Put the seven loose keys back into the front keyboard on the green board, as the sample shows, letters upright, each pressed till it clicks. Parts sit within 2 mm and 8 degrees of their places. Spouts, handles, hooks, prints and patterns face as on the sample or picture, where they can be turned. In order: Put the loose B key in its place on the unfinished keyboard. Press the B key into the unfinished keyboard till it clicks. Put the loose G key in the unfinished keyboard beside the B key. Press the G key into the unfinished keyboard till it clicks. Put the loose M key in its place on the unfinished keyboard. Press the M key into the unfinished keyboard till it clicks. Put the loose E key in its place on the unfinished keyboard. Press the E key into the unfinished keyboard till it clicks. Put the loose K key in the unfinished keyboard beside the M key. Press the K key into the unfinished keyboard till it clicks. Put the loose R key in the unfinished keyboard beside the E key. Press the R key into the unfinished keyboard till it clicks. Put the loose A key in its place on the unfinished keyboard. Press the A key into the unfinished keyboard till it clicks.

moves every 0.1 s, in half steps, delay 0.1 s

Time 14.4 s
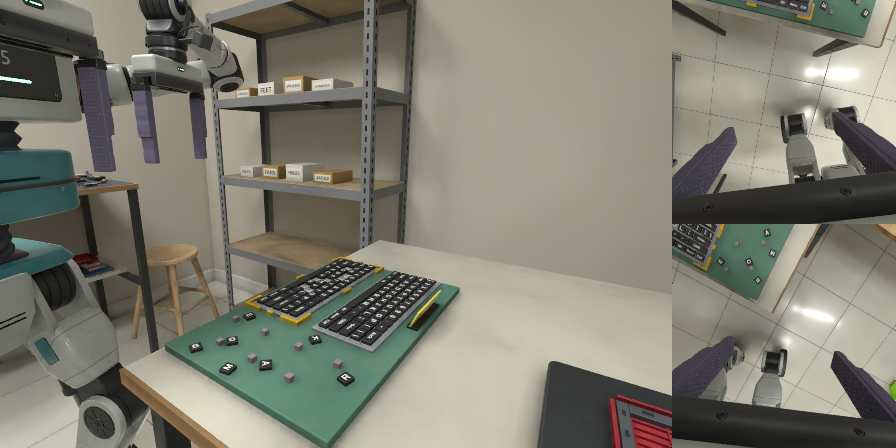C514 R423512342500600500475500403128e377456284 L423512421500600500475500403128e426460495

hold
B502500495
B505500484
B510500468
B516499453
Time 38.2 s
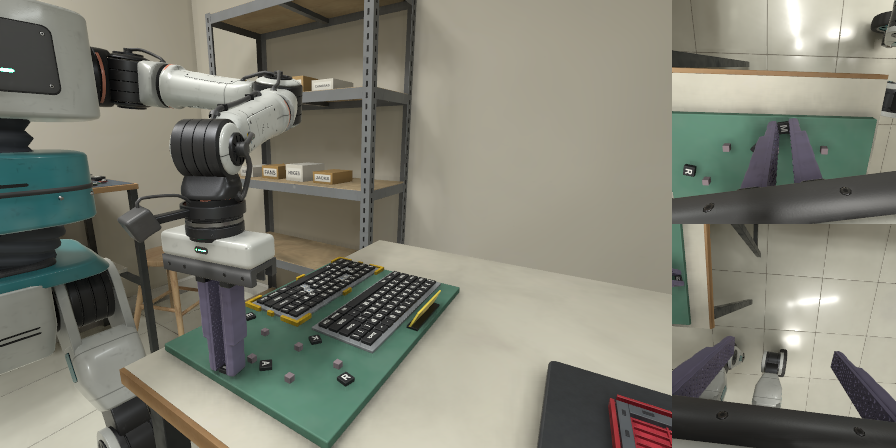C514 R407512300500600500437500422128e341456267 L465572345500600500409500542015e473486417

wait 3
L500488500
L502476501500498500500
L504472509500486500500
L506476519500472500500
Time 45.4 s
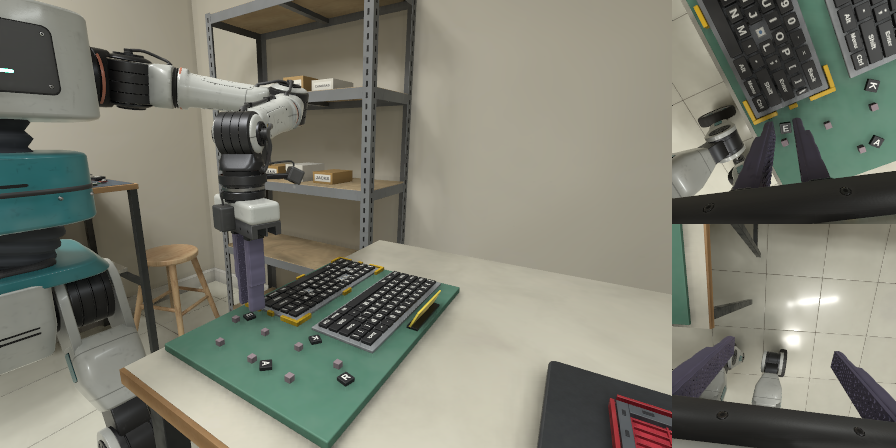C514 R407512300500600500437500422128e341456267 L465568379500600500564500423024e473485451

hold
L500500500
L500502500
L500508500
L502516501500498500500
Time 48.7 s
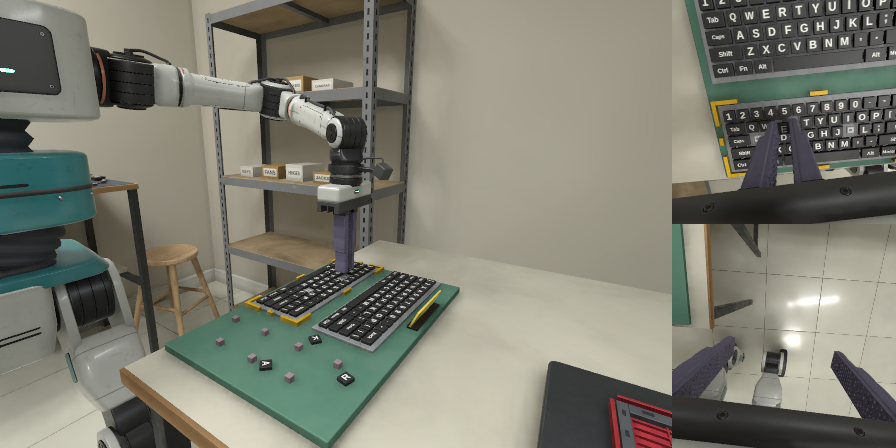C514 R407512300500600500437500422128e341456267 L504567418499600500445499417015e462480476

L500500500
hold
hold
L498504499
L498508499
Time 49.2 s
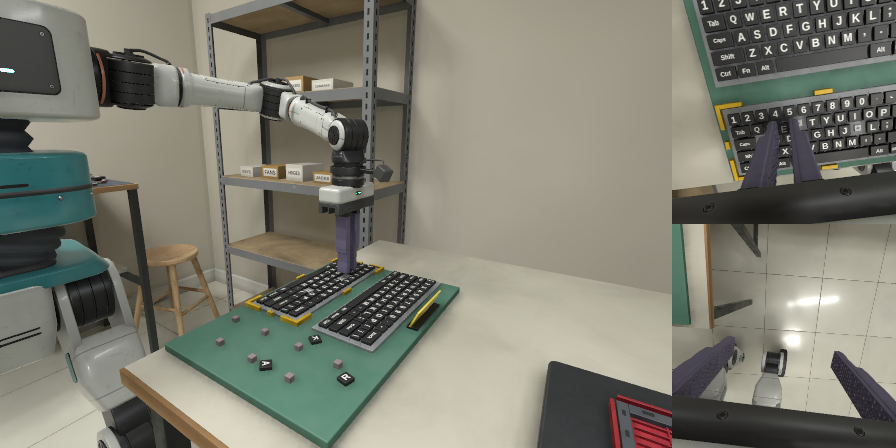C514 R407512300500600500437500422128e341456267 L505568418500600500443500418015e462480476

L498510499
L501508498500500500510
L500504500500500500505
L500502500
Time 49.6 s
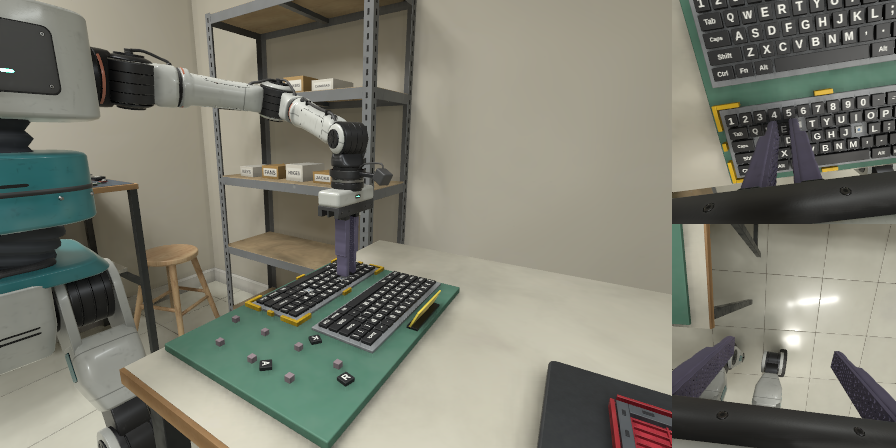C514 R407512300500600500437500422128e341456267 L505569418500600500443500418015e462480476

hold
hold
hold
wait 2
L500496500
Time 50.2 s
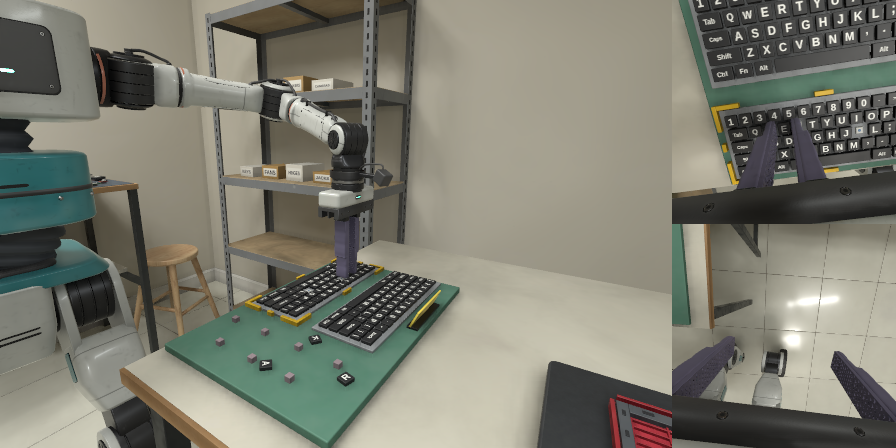C514 R407512300500600500437500422128e341456267 L505570418500600500443500418020e462480476

L500492500500500500480
hold
hold
hold
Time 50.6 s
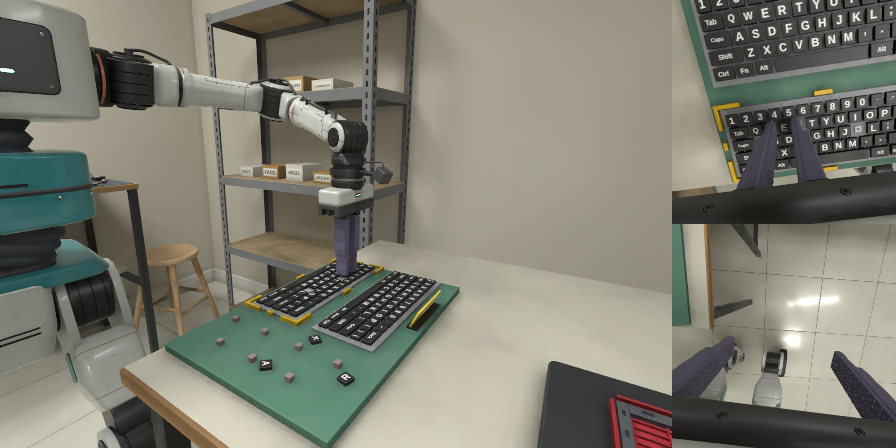C514 R407512300500600500437500422128e341456267 L505569418500600500443500418020e462480476

hold
hold
hold
L500506500
L500512500
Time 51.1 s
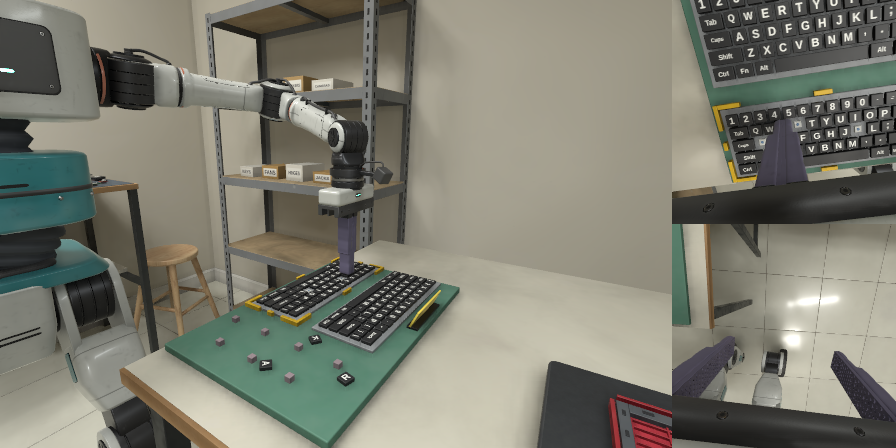C514 R407512300500600500437500422128e341456267 L505569418500600500443500418000e462480476

L500518500
L499522502
L499530502
L499536502
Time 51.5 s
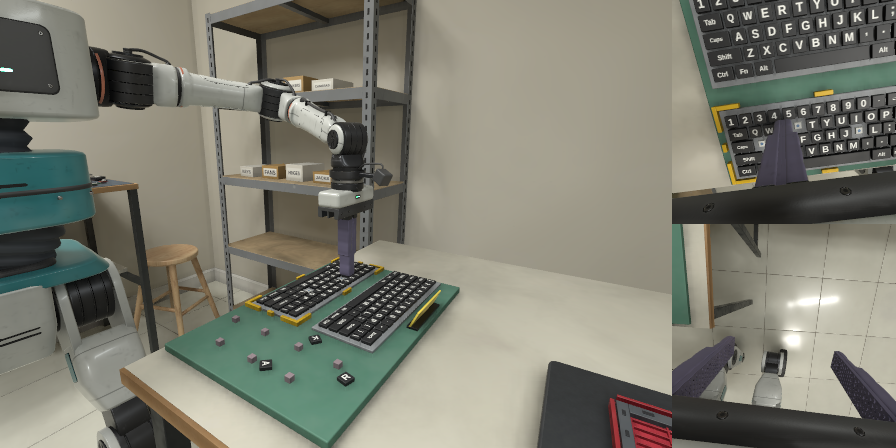C514 R406512300500600500437500422128e341456267 L505570418501600500443500418000e462480476

hold
L499536502
Le502502496
hold
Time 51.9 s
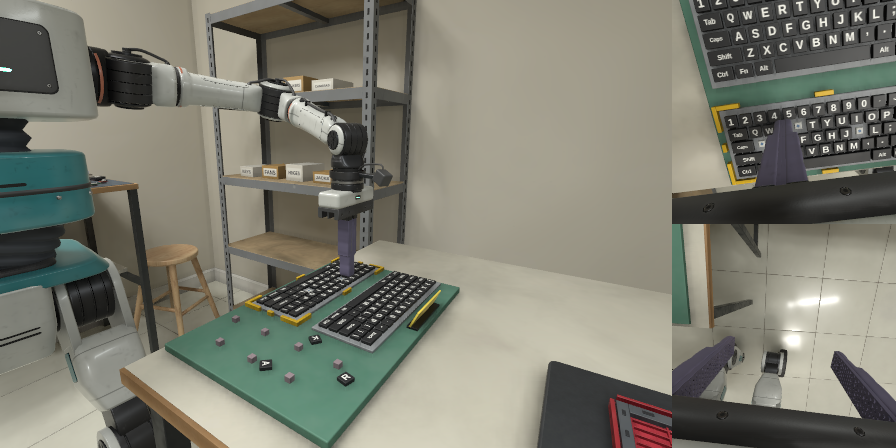C514 R406512300500600500437500422128e341456267 L505570418500600500443500418000e463480476

hold
L499510502
L497486496500498500520
L494476481500490500500
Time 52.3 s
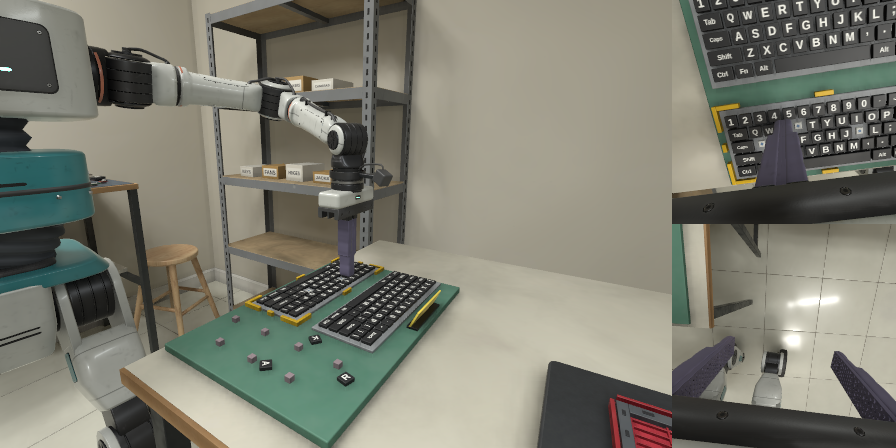C514 R406512300500600500437500422128e341456267 L505570418500600500443500418000e463480476

L490472460500480500500
L481486430500468500500
L478494406500454500500e532500442
L473498390500446500500
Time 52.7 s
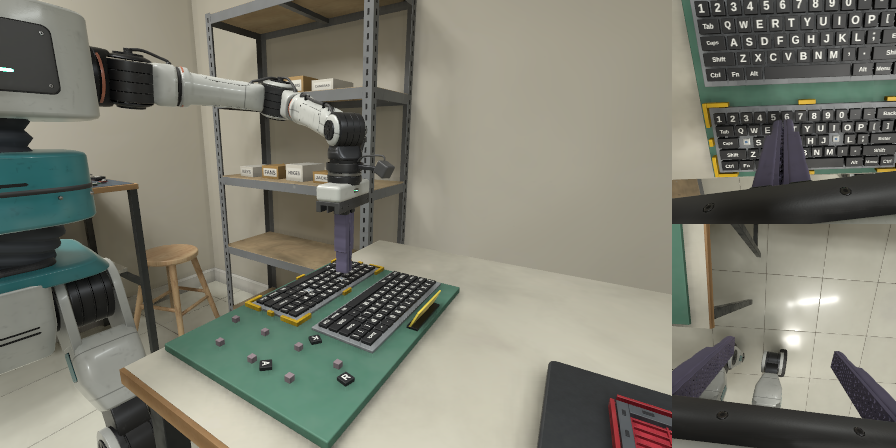C514 R407512300500600500437500422128e341456267 L503566409500600500456500410012e465480472

L473498383500442500500
L471500382500442500500
L471502382498442499500
L471504391498446499500e517506407
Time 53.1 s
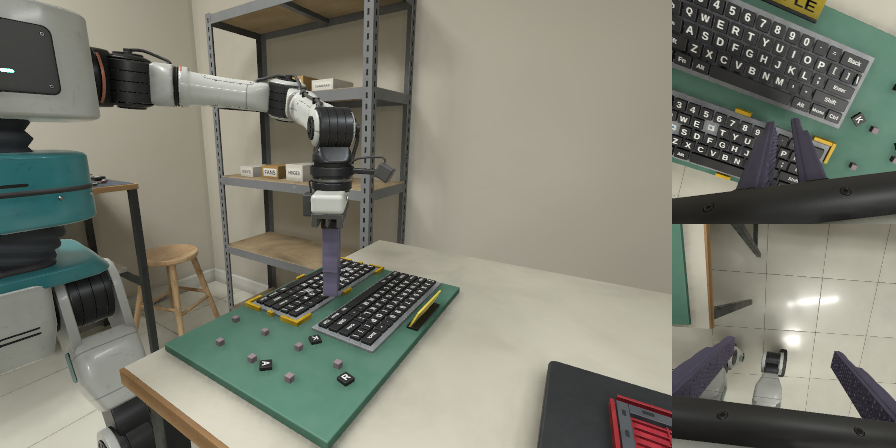C514 R407512300500600500437500422128e341456267 L497565385500600501496501400020e472482453

L475508404498452499500
L483514427498462499500
L487520452500474500500
L495514477
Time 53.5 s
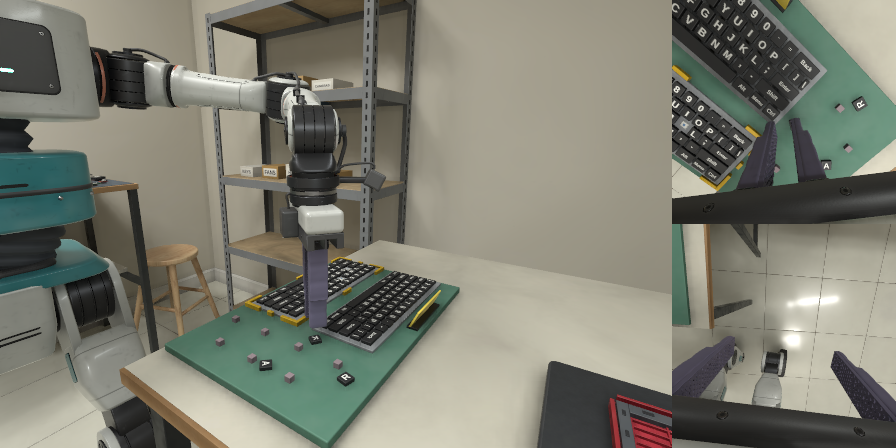C514 R407512300500600500437500422128e341456267 L492567364500600500531500405020e475484435

hold
L500500500497500501500
hold
hold
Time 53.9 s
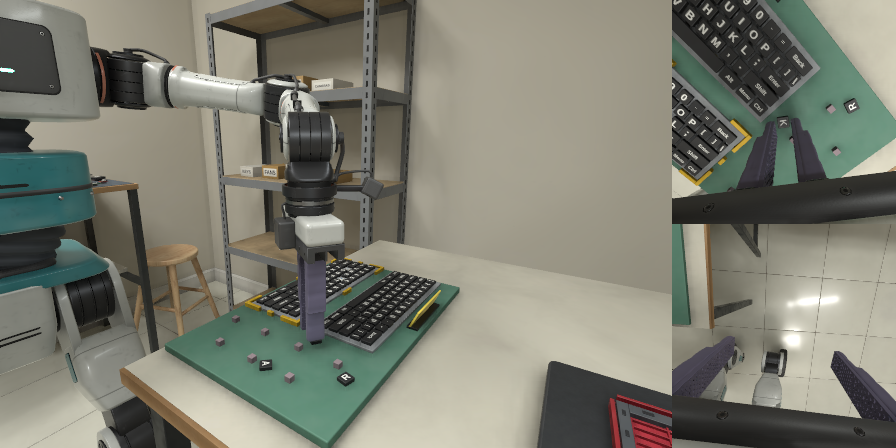C514 R407512300500600500437500422128e341456267 L491569361500600500536500407020e475485432

L500508500
L500514500
L500514500
L500510500
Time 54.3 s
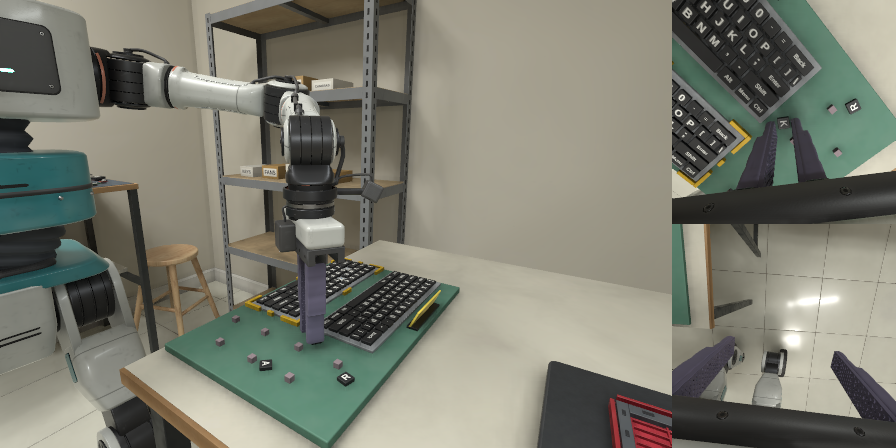C514 R407512300500600500437500422128e341456267 L491570361500600500536500407020e475486432

hold
hold
L502500501501500498480
hold
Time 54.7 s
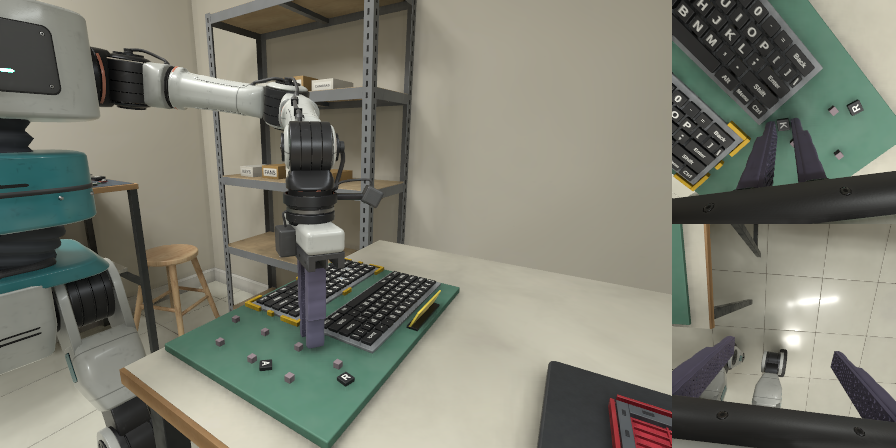C514 R407512300500600500437500422128e341456267 L491571361500600500536500407020e474486432

L500500500500500500500
hold
hold
hold
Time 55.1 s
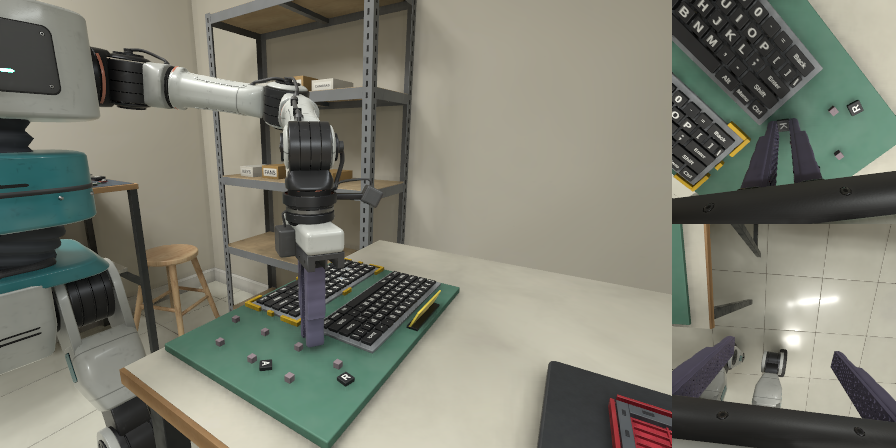C514 R407512300500600500437500422128e341456267 L491571361500600500536500407015e474486432

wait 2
L500488500
L498476504500498500500
L497472521500490500500
L496476545500480500500
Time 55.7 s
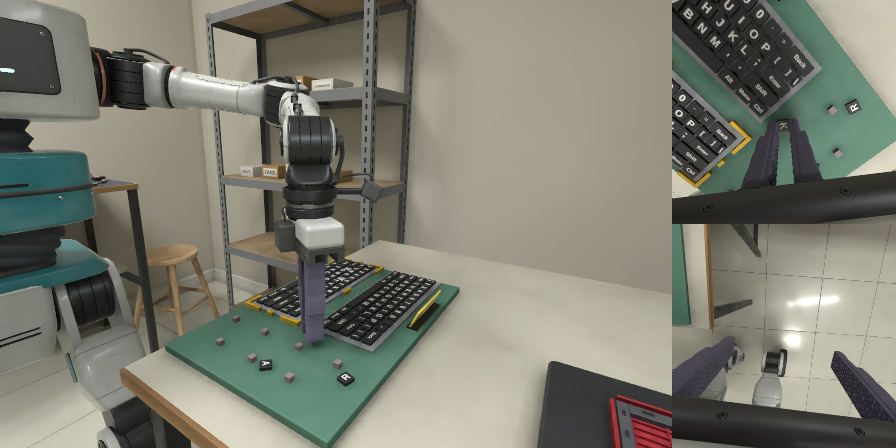C514 R407512300500600500437500422128e341456267 L491569361500600500537500407015e475485433

L492484582500464500500
L485492615500450500500e485486610
L484500630499444502500e473484624
L484506626501444503500e465486615
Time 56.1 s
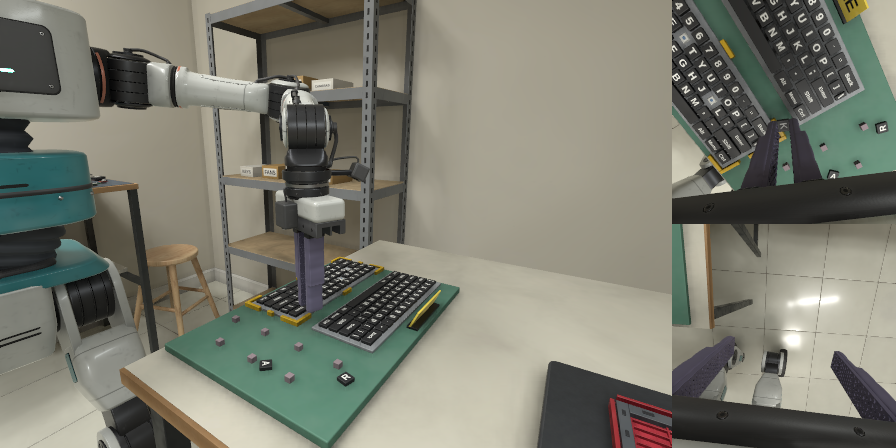C514 R407512300500600500437500422128e341456267 L489565378501600500559499419015e473482450

L488512594501458503500
L494514558502474501500
L496510528
hold
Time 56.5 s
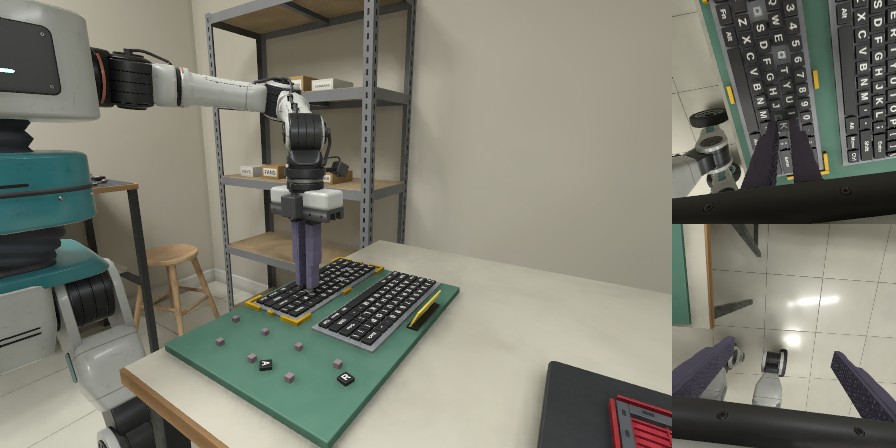C514 R407512300500600500437500422128e341456267 L486567398500600499580499440015e467481469

hold
hold
L500506500
L500510500500498500500
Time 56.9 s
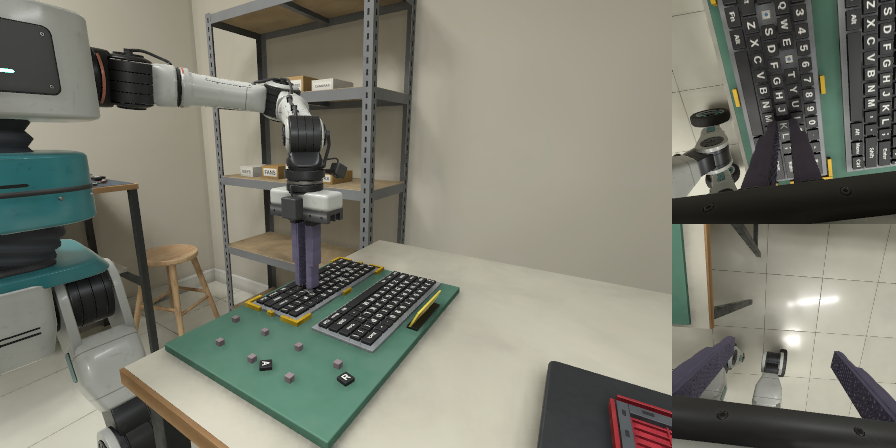C514 R407512300500600500437500422128e341456267 L486568400500600500582500442015e466481469

L500510500
L500508500500500500510
L500504500500500500505
hold
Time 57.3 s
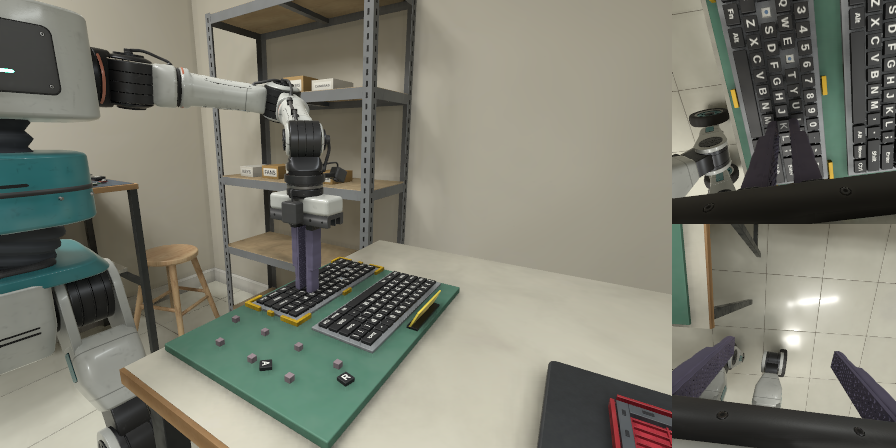C514 R407512300500600500437500422128e341456267 L486570400500600500582500443015e466481469

L500500500
hold
hold
hold
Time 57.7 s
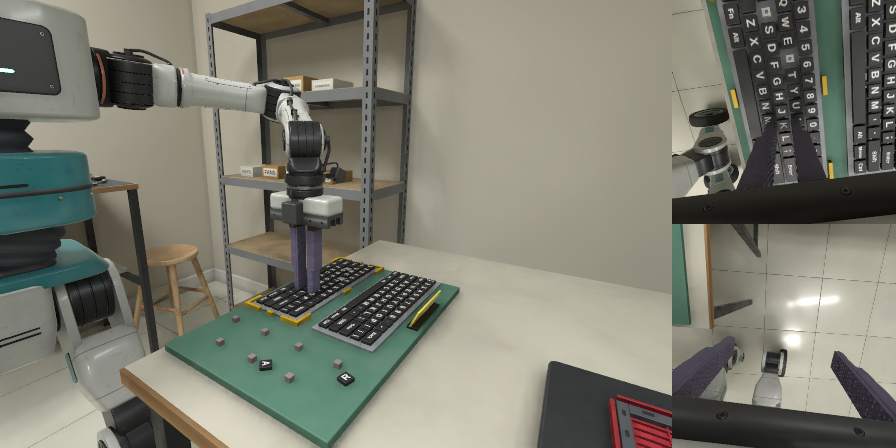C514 R407512300500600500437500422128e341456267 L486570400500600500582500443020e466481469

hold
L503496504
L506492506500500500480
hold
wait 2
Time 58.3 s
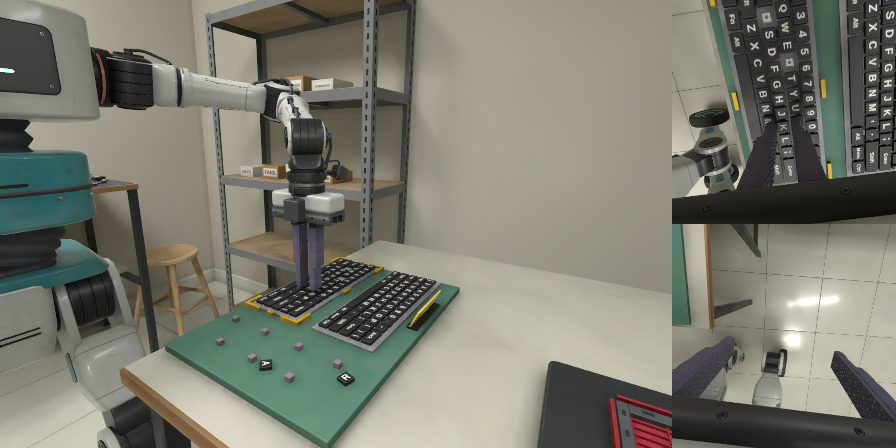C514 R407512300500600500437500422128e341456267 L487569400500600500582500443016e466481470

hold
L500506500
L500512500
L499518502
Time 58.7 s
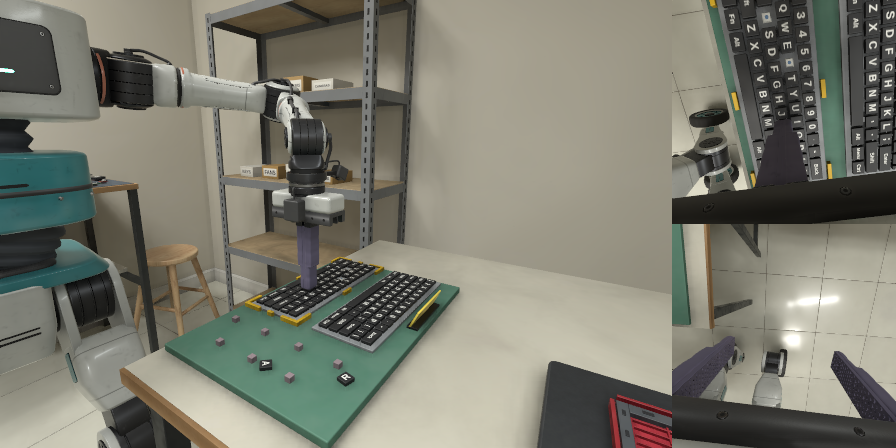C514 R407512300500600500437500422128e341456267 L487569400500600500582500443000e466481470

L499522502
L499530502
L499536502
L499536502
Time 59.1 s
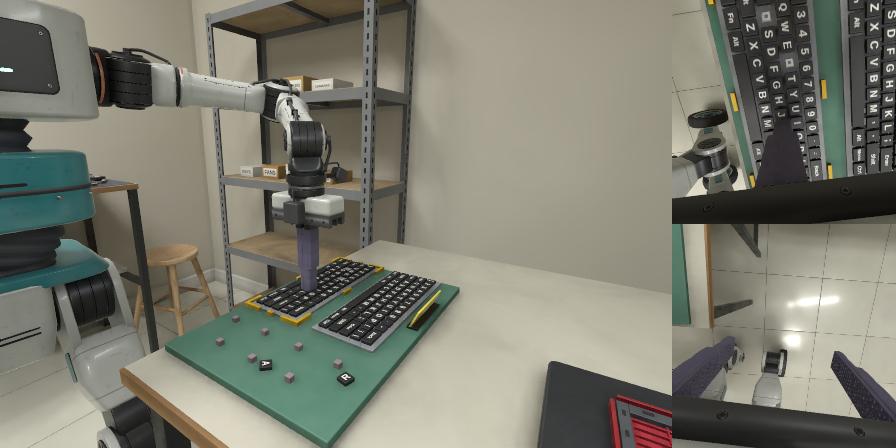C514 R406512300500600500437500422128e341456267 L487570400501600500582499443000e466481469

hold
hold
L499510502
L501486498499502502524
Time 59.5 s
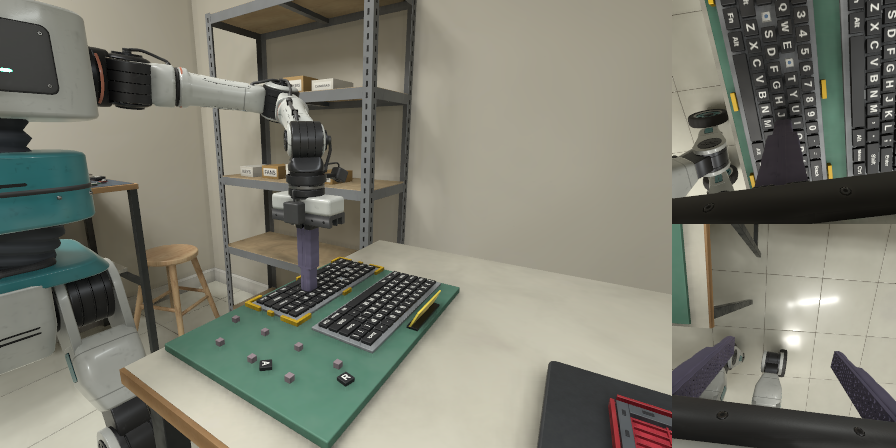C514 R406512300500600500437500422128e341456267 L487570400501600500582499443000e466481469

L503476481500504500500
L508474456501504498500
L517486423500508500500
L524494397500510500500e535504403
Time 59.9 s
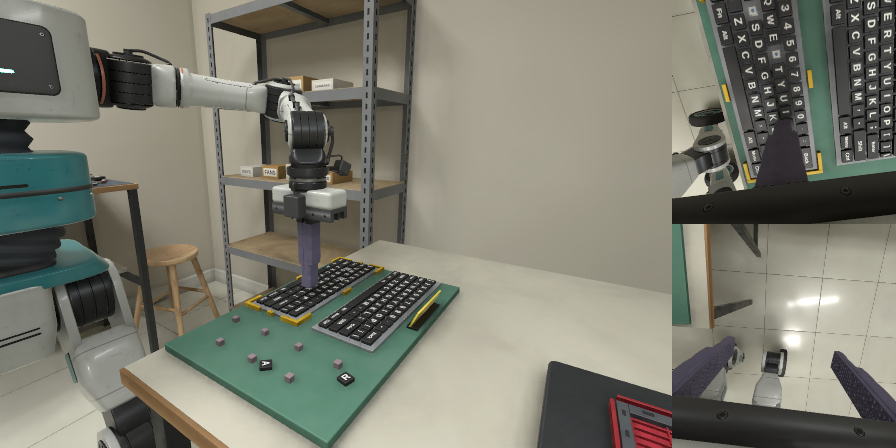C514 R407512300500600500437500422128e341456267 L488566394500600500581500441008e468481466

L526496382500512500500e532500387
L529498375498514499500
L530500373498514499500
L528500374498514499500
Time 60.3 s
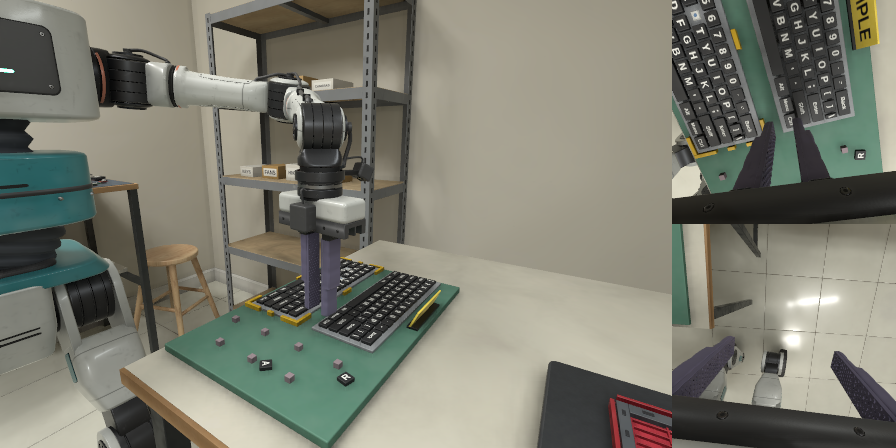C514 R407512300500600500437500422128e341456267 L493565372499600500576501435024e474482442

L526504382499512497500
L523508394499512497500
L520516422
L513520450498506499500
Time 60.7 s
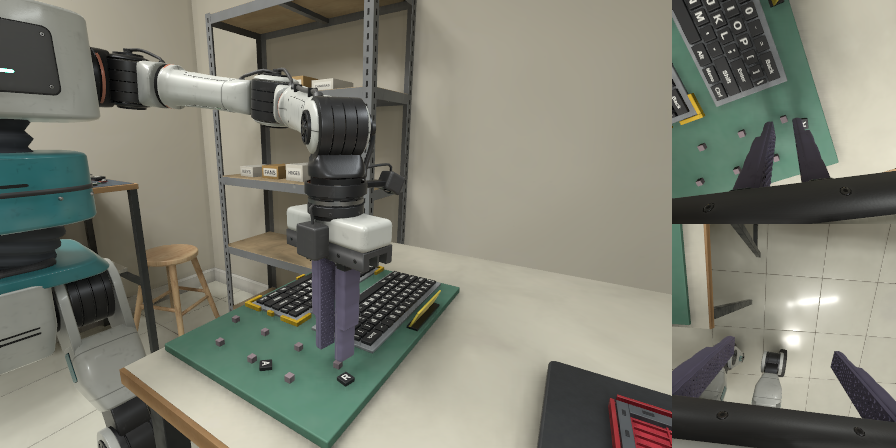C514 R407512300500600500437500422128e341456267 L499566344499600500568501427024e472485415

L508514477
hold
hold
hold
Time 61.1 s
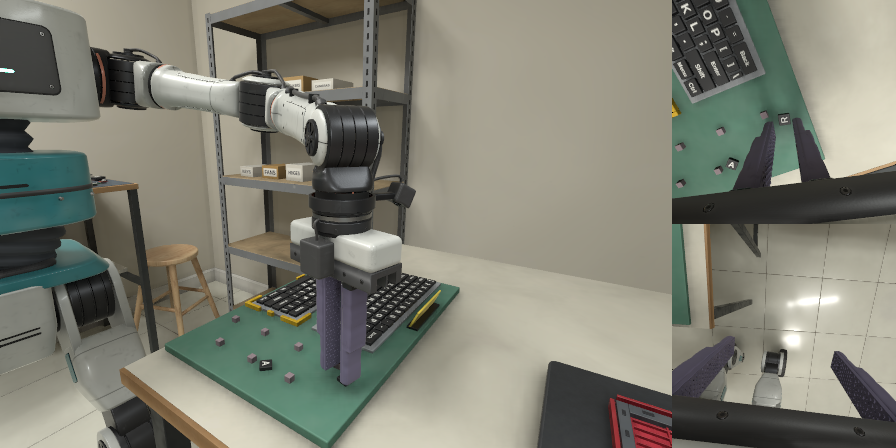C514 R407512300500600500437500422128e341456267 L501569339499600500567500426024e469487406

L500502500
hold
L501502498
hold
hold
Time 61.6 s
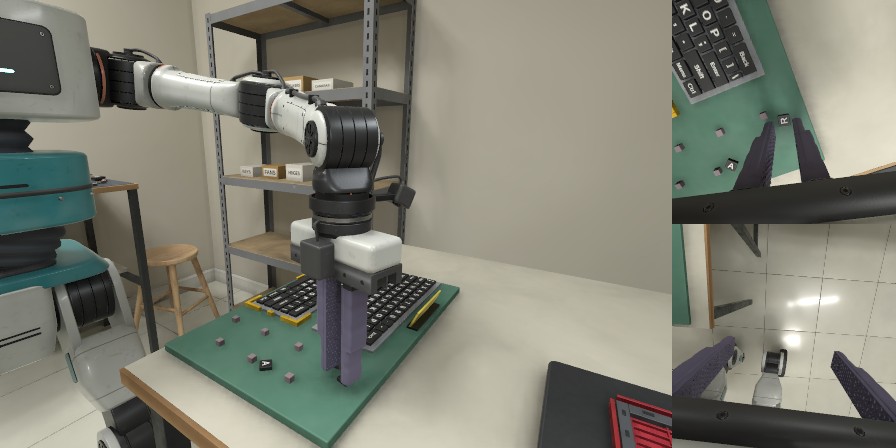C514 R407512300500600500437500422128e341456267 L501569339500600500567500426024e469488406

hold
L500508500
L501516498
L501516498
L502510501
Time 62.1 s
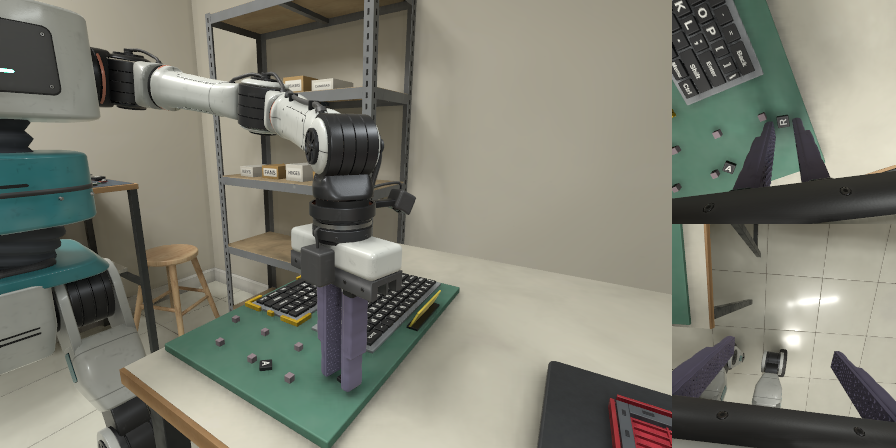C514 R407512300500600500437500422128e341456267 L501571339500600500567500426024e469488405

hold
hold
L500500500500498500476
hold
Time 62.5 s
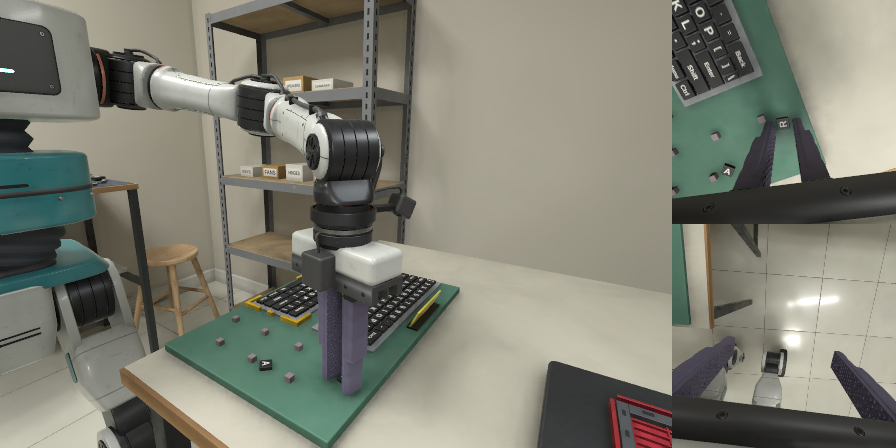C514 R407512300500600500437500422128e341456267 L501572339500600500567500426024e469489405

hold
hold
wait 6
L500498500
hold
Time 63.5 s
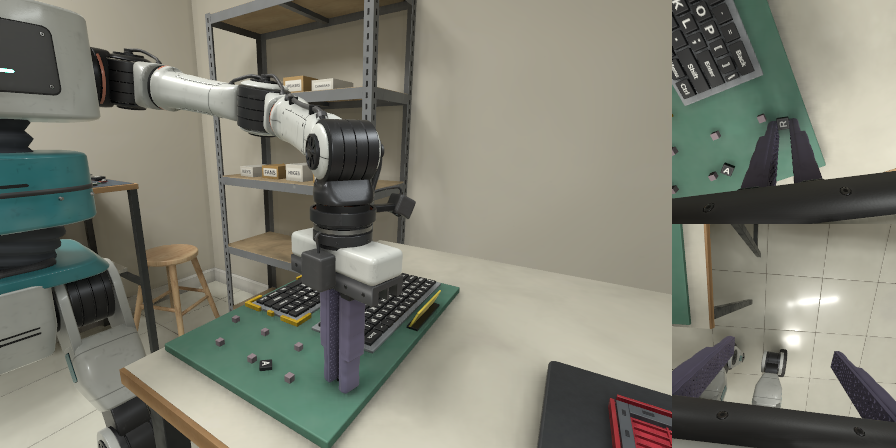C514 R407512300500600500437500422128e341456267 L501572339500600500568500426015e469489405

hold
hold
L500488500
L501476503500504500500
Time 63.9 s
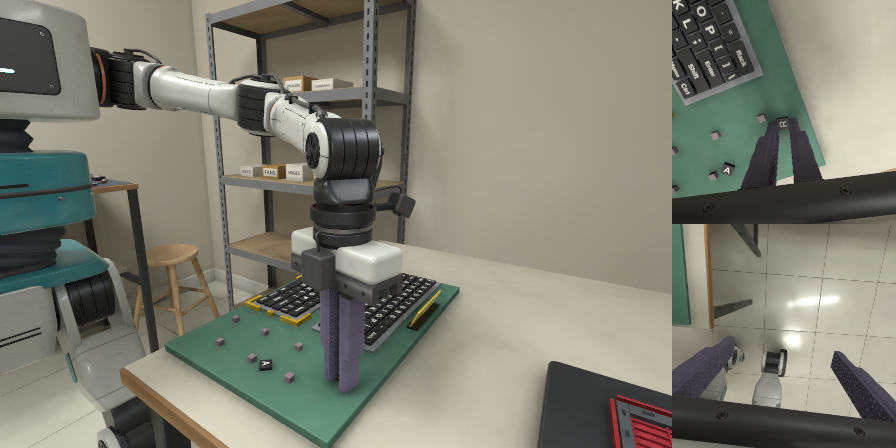C514 R407512300500600500437500422128e341456267 L501571339500600500568500426015e469489405

L500472512500514500500e510476519
L500478525500528500500
L501484544500546500500
L502492560502564501500
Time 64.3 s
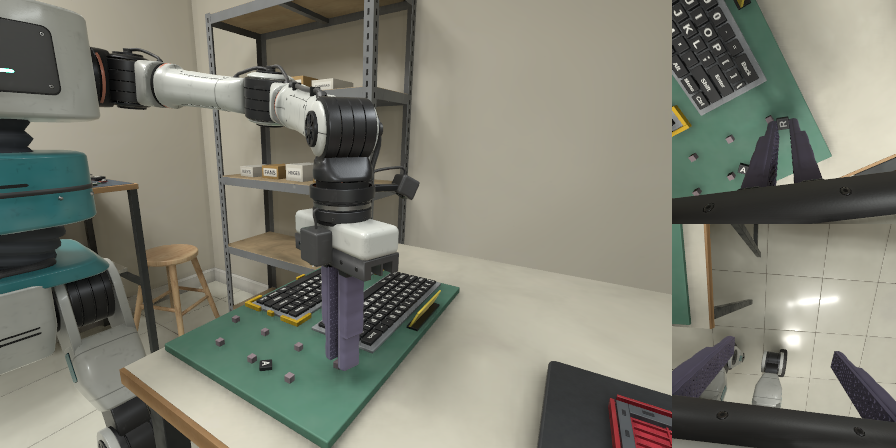C514 R407512300500600500437500422128e341456267 L501566343500600500555500417015e471485409

L503496570502576501500
L503500574502580501500
L502502576499582502500
L503500574499582502500e506488574
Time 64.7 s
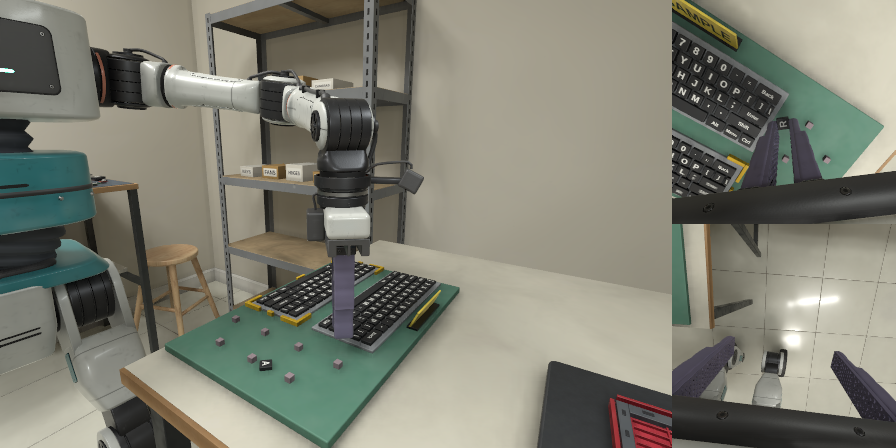C514 R407512300500600500437500422128e341456267 L502565356501600500510500400015e474484425

L503500574502582501500
L501500573502582501500
L503500574502582501500
L503500574500582500500
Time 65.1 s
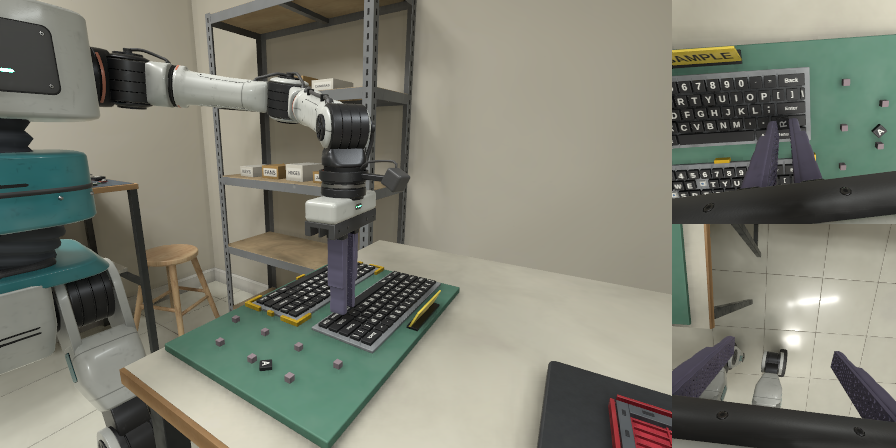C514 R407512300500600500437500422128e341456267 L502565374500600500443500418015e475483441

L503500574500582500500
L503500574502582501500e485488560
L503500574502582501500e483484561
L503500574500582500500
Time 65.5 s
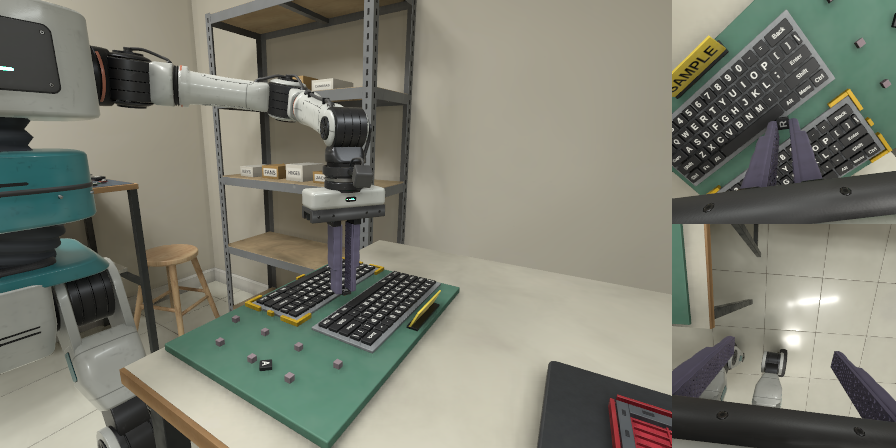C514 R407511300500600500437500422128e341456267 L503565391500600500406500465015e472481455

L502502576500582500500
L503500574502582501500
L501504569502578501500
L502506560500568500500
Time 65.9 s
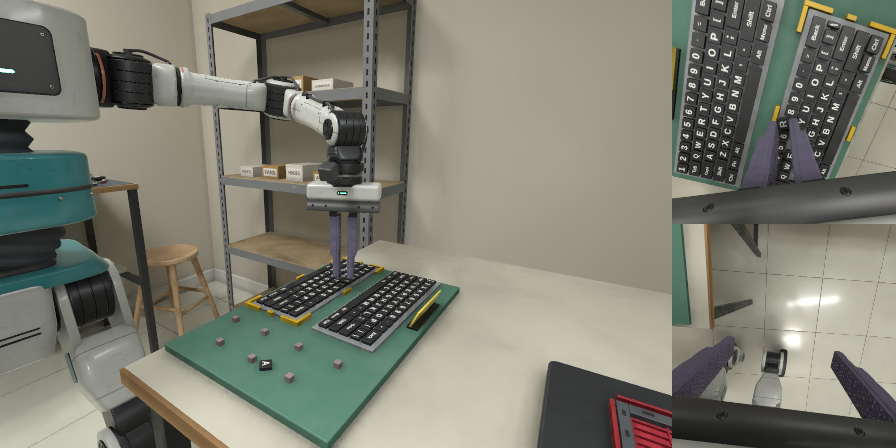C514 R407512300500600500437500422128e341456267 L503565405500600500402500518015e467480468

L503510545500552500500
L502512530500534500500
L501510514500516500500
hold
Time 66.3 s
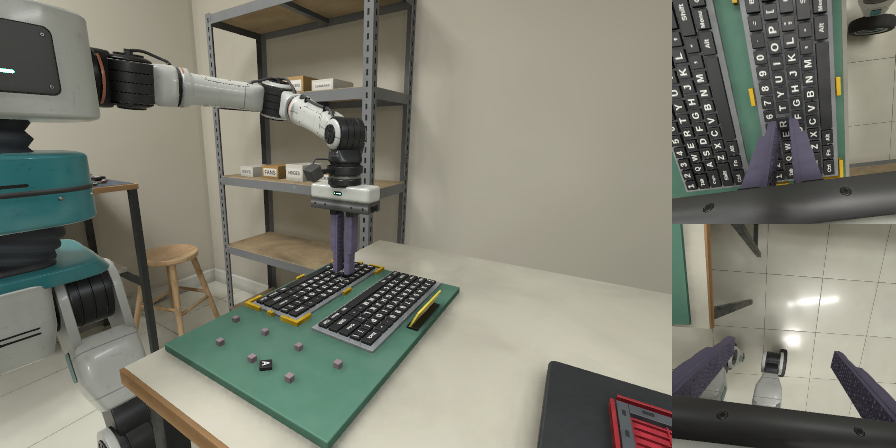C514 R407512300500600500437500422128e341456267 L503567415500600500417500555015e463479475

L500500500
hold
L500500500
L500504500500502500500
L500508500
L500510500
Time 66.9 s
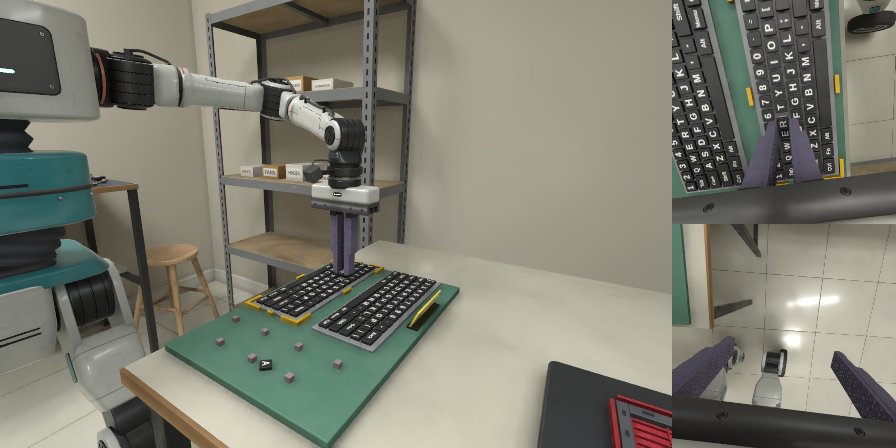C514 R407512300500600500437500422128e341456267 L503568416500600500418500557015e463480476

L500508500500500500510
L500504500500500500505
hold
hold
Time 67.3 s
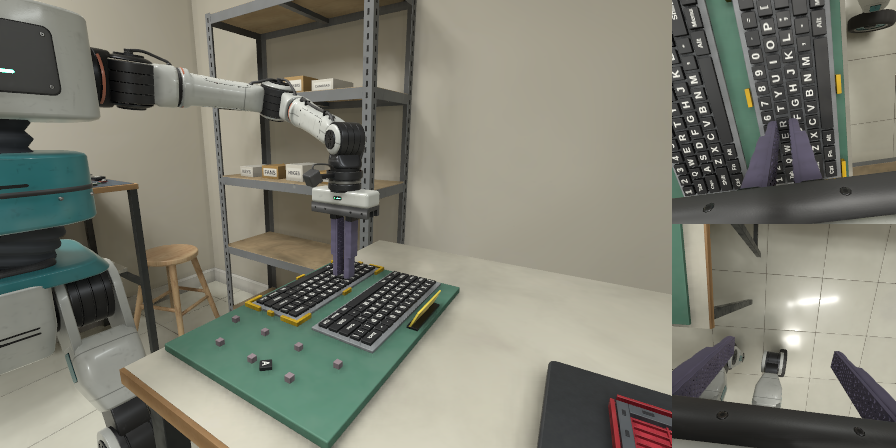C514 R407512300500600500437500422128e341456267 L503570416500600500418500558015e463480475

hold
hold
L494496494
L492494489501500498480
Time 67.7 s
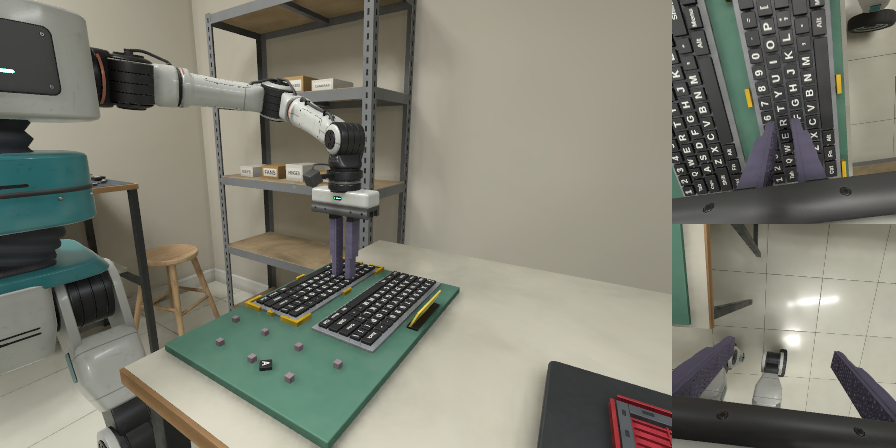C514 R407512300500600500437500422128e341456267 L503570416500600500418500558020e463480475

L496494491
L497498496500500500500
hold
hold
L500506500
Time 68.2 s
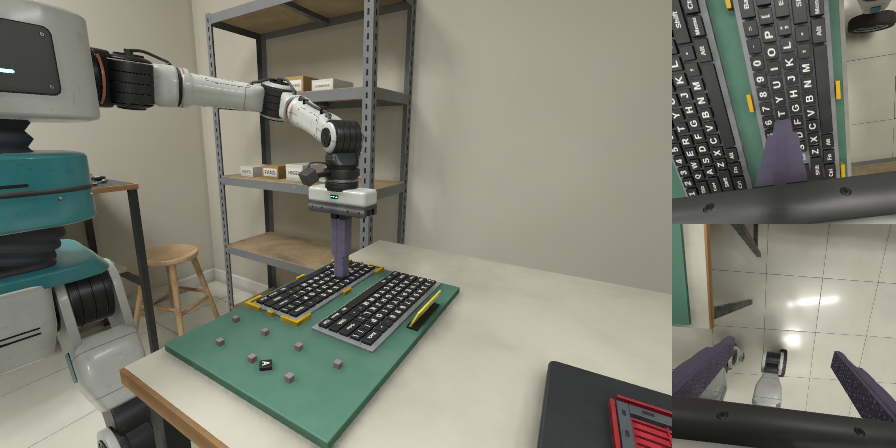C514 R407512300500600500437500422128e341456267 L502569414500600500418500557000e463480475

L500512500
L500518500
L500522500
L499530502
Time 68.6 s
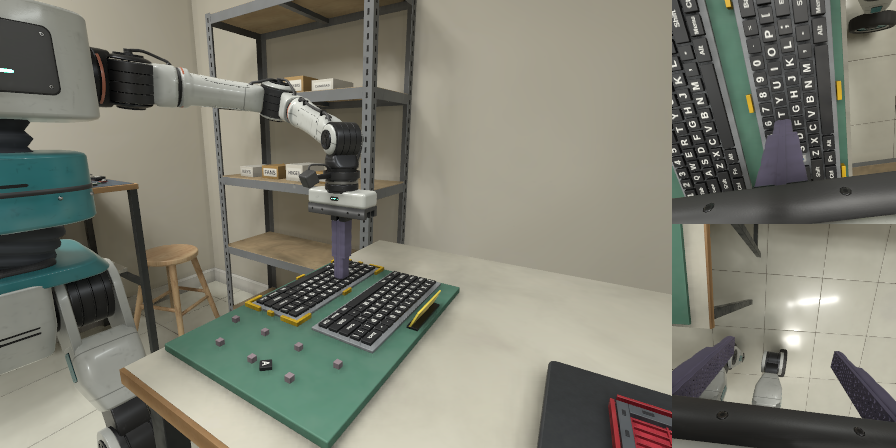C514 R407512300500600500437500422128e341456267 L502570414500600500418500557000e463480475

L500534500
L499536502
hold
hold
